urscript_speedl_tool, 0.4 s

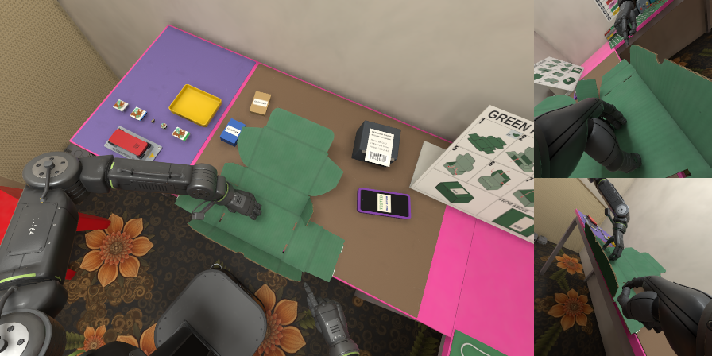R 144 708 -113, -8 95 29, -27 -30 91, 0, tips 28 65 79, 24 93 102, 4 34 53, -8 31 49, -18 31 46. L -54 739 131, 0 100 -4, -96 1 28, 48, tips 13 -9 104, 18 -70 105, 3 -70 105, -11 -71 102, -23 -69 93. Base. Camera 1556, 2 95 32, 100 -2 0

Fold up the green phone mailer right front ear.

speedl(in_tool([0.045, 0.027, 0.083, 0.00, -0.01, -0.03]), a=5) # right
rq_move(255) # right
set_thumb([0.000, 0.000, 0.000]) # right
set_index([0.000, 0.000, 0.000]) # right
set_middle([0.000, 0.000, 0.000]) # right
set_ring([0.000, 0.000, 0.000]) # right
set_little([0.000, 0.000, 0.000]) # right
speedl(in_tool([-0.001, -0.001, 0.000, 0.00, 0.00, 0.00]), a=5) # left
rq_move(92) # left
set_thumb([0.000, 0.000, 0.000]) # left
set_index([0.000, 0.000, 0.000]) # left
set_middle([0.000, 0.000, 0.000]) # left
set_ring([0.000, 0.000, 0.000]) # left
set_little([0.000, 0.000, 0.000]) # left
set_base([0.000, 0.000, 0.000])
